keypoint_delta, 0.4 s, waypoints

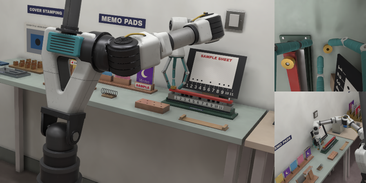R 211 467 1777, 3 100 -3, 86 -2 51, 39, tips 0 -26 199, 22 13 199, -22 13 199. Base. Camera 530, 2 27 96, 100 -7 0

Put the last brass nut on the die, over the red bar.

R536523509504499502496499498t500500500i500499500m500500500 B500500500
